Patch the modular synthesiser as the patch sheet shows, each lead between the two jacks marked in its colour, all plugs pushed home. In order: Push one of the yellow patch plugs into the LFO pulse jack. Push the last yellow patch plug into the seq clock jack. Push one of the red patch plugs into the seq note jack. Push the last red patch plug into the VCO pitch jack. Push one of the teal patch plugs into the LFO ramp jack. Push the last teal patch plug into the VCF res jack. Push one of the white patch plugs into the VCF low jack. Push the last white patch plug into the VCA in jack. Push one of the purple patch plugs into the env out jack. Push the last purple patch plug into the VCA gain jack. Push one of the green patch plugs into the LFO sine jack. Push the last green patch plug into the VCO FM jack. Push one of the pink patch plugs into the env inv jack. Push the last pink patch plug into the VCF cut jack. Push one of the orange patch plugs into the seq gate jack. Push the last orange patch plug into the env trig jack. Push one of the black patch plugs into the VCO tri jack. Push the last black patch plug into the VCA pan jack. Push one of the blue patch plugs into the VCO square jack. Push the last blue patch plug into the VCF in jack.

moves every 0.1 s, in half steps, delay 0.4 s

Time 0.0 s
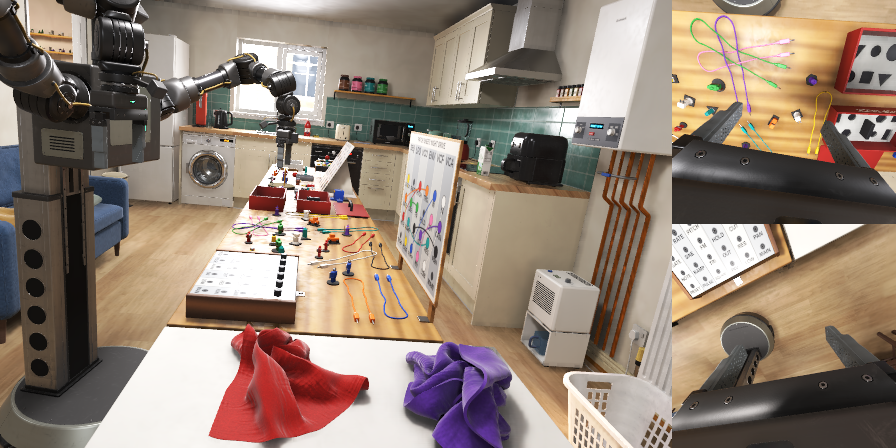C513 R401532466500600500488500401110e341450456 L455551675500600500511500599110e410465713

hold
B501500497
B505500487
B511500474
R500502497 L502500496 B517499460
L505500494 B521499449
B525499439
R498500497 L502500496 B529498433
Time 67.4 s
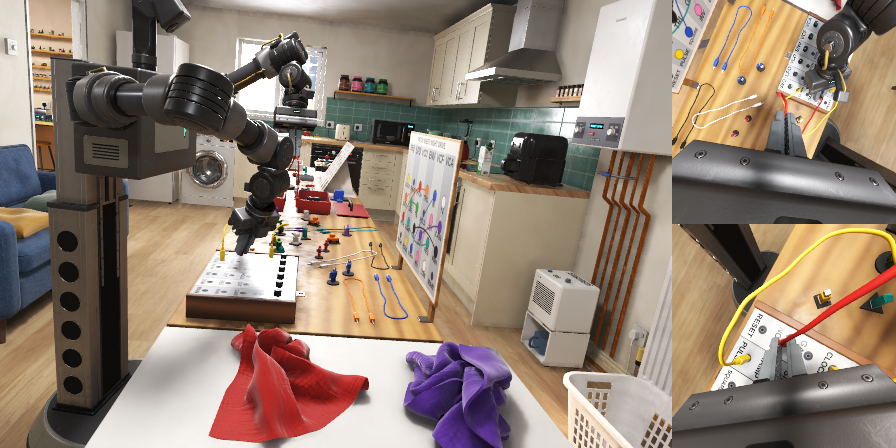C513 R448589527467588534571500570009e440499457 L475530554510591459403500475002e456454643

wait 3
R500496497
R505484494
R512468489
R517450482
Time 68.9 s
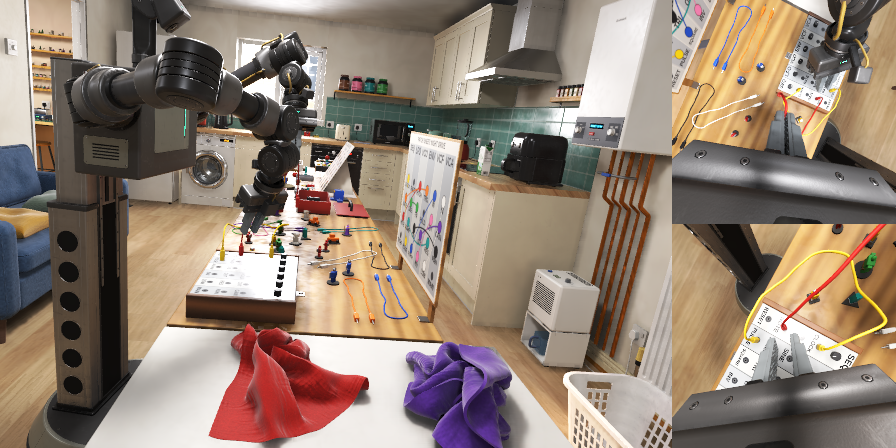C513 R455570521468588535573499569019e435485454 L475530554510591459403500475002e456454643

R575484539503542500510
R555488529502532499500
R539492518502522499500
R522496509
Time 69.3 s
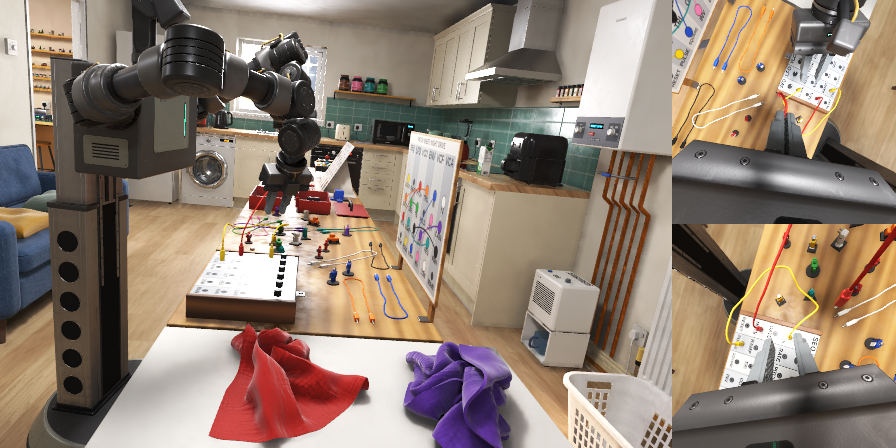C513 R472560528478587544590500544036e439485459 L475530554510591459403500475002e456454643

R508500504500504500500
hold
hold
hold
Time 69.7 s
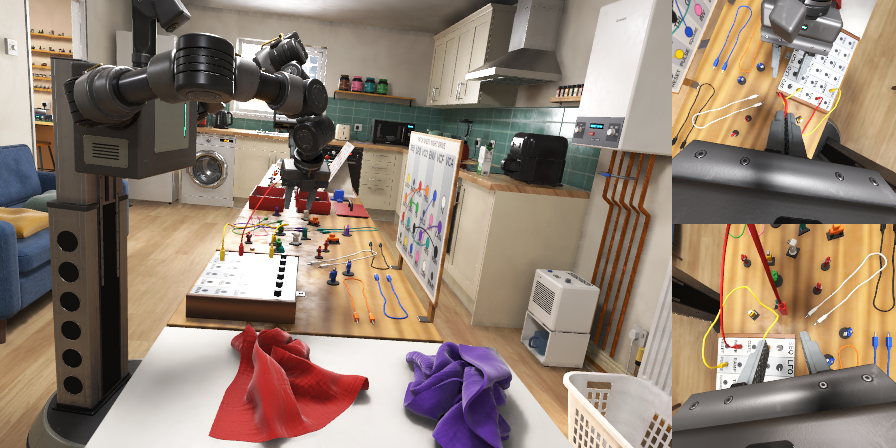C513 R482558533487587548597500526044e441486462 L475530554510591459403500475002e456454643

R495498514500500500495
R492498526500500500490
R490498540
R490498543500500500496
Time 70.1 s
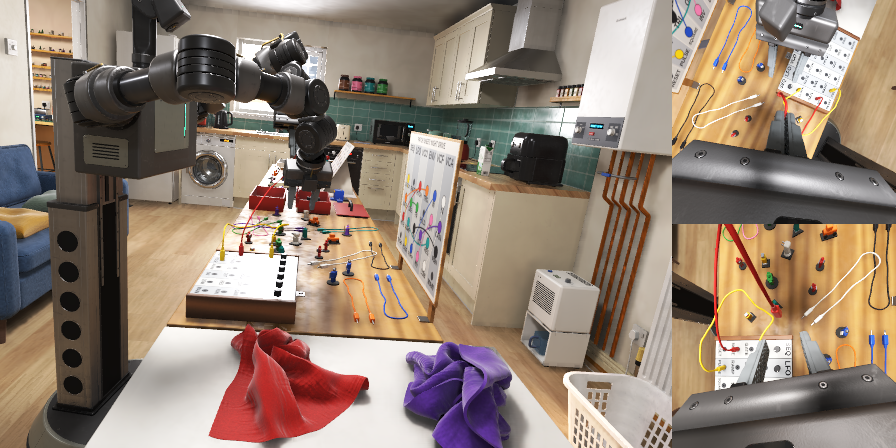C513 R483558533487587548597500525044e441486462 L475530554510591459403500475002e456454643

R489498538e508496514
R492498529
R495498516
hold
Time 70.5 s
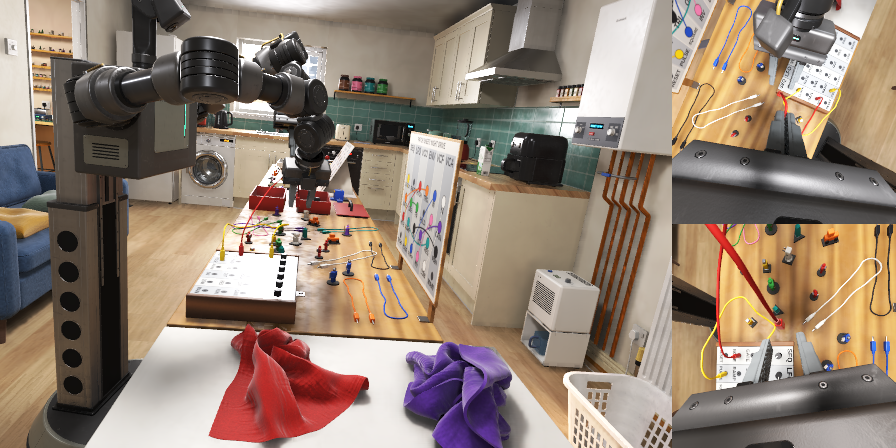C513 R481558540487587548597500525030e443487464 L475530554510591459403500475002e456454643

hold
R500500500
R500500500500500500470
hold
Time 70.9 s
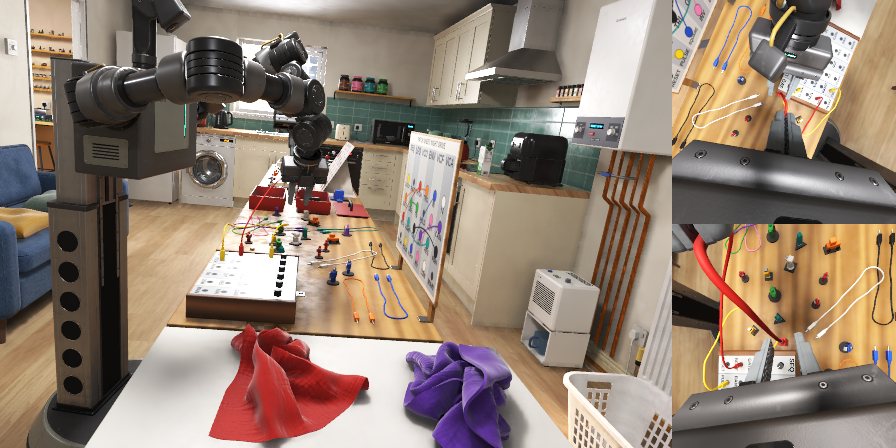C513 R480558543487587548597500525030e444486466 L475530554510591459403500475002e456454643

hold
hold
hold
hold
hold
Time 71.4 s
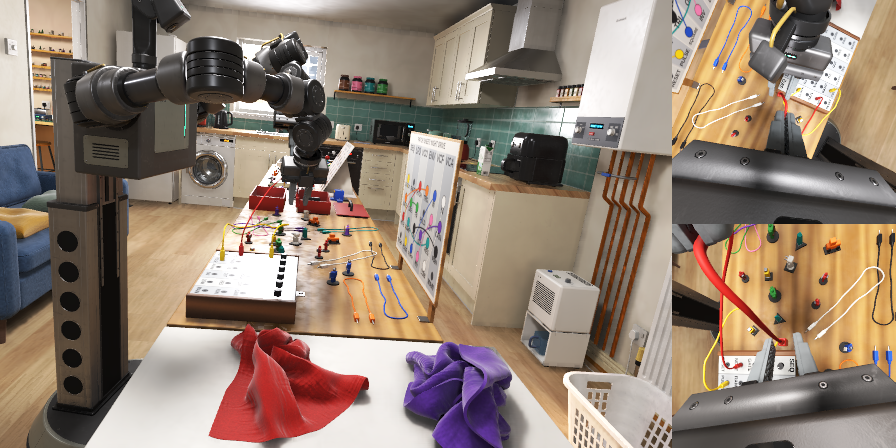C513 R480558543487587548597500525012e444486466 L475530554510591459403500475002e456454643

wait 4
L500500500502500499524
hold
hold
hold
R499500496500498500500 L500494503
R494502482500492500500 L497480510
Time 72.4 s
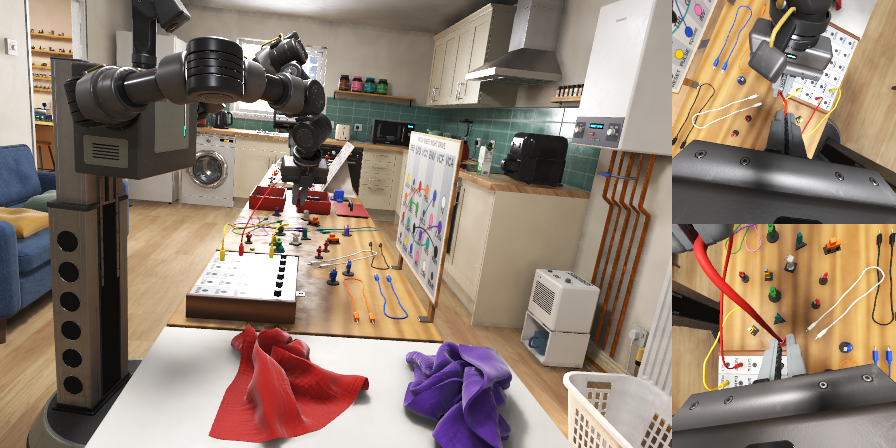C513 R480558543487587548597500525009e444486466 L475530554511591459403500475015e456453642

R489502463503486500500 L497466520500498500500
R481504442503478500500 L501458537500494500500
R478504424504472502500 L510468556503484500500
R471506406504464502500 L528504579507470502500e489490548
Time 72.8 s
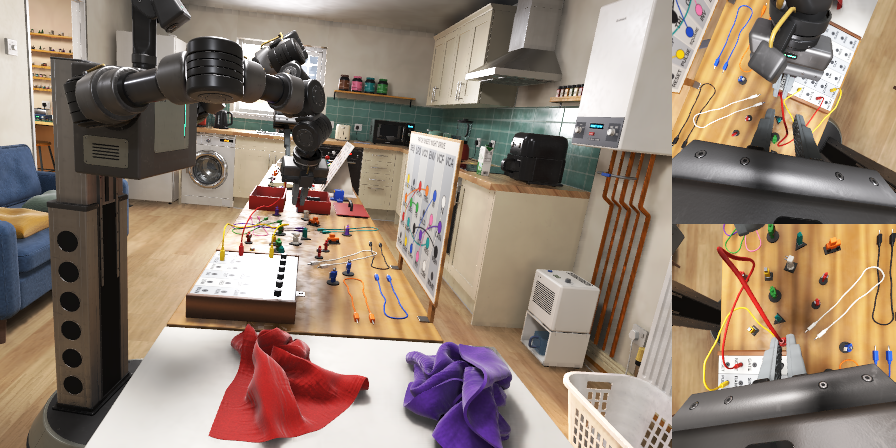C513 R480558543487587548597500526009e443486466 L475529554511591460403500475026e456453643

R469510396505460504500 L544542595509458506500e499506546
R468514391505458504500 L553564603509452506500
R471520399505460504500 L554568604510450507500
R477532420502468503500 L553566606510450507500
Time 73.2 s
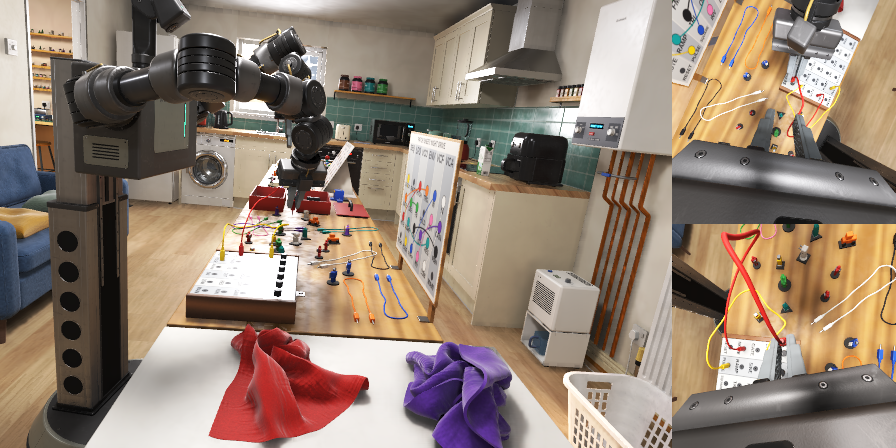C513 R476559531479585548592500540009e440485460 L476523562513591461405501468026e453449651

R484540442502478503500 L551566607510450507500
R489540463501486502500 L550564605509450506500
R493530475500490500500e505506504 L550566605509450508500
R497516490e504498505 L549564604507450510500
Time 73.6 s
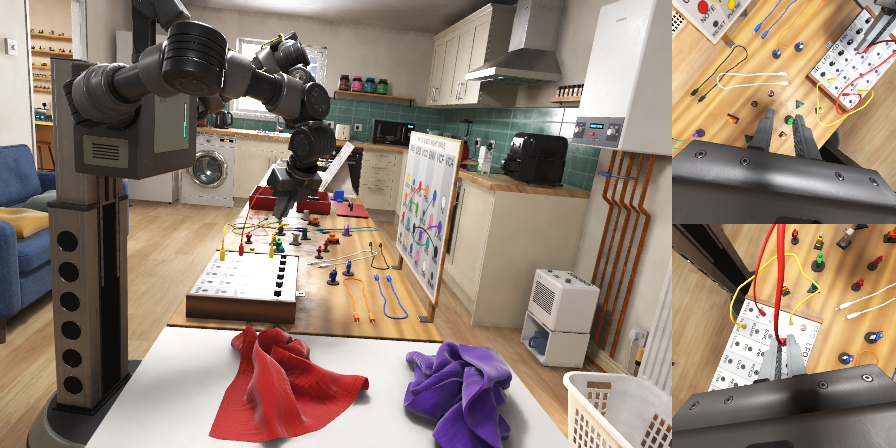C513 R471562511465583544578499563009e437482458 L486534581520594472420500440026e455454660

L549566604506450511500
L550566605504450509500e509538531
L550566605506450511500e509542528
L547564602506450511500e509542526
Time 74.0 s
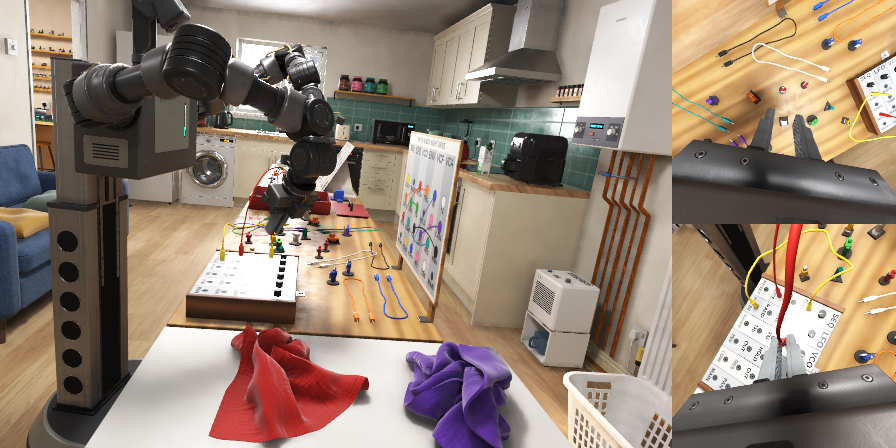C513 R469569504461582541572500570009e438484459 L495547602522596485443500418026e458462667

R499500498 L546564601503450510500
L546564603503450510500
L547562605501450512500
L547560605500450510500e511564522
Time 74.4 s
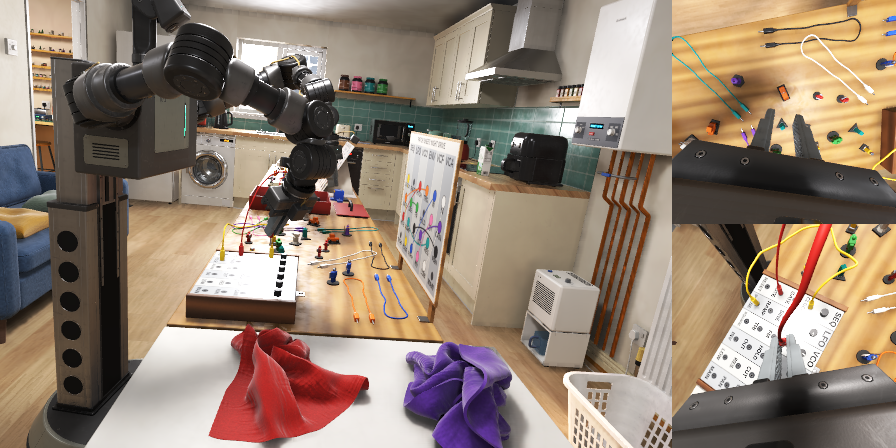C513 R469569504461582541571500570009e438484459 L505560622518598495474500403026e460470673

L547556605498450511500e511566517
L543554603497452510500
L541548594497454510500
L536540583498460507500
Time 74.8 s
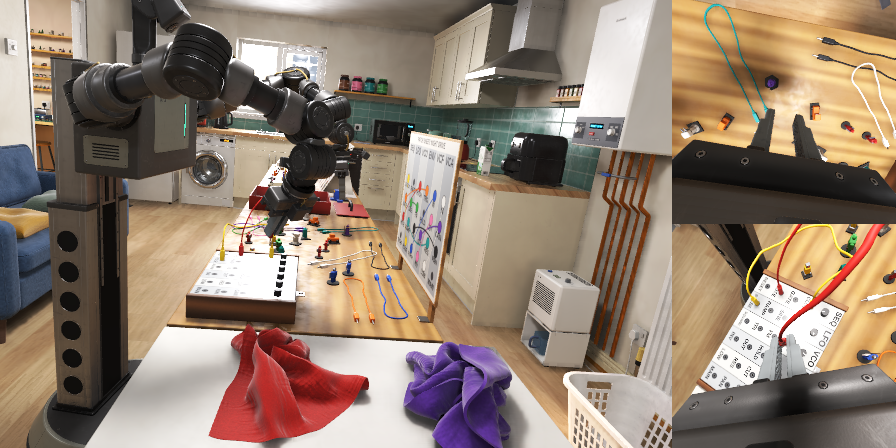C513 R469569504461582541571500570009e438484459 L514572642511599501507500400026e462481677

L531532567499468506500
L522524549498478504500
L514516532500484503500
L508508517
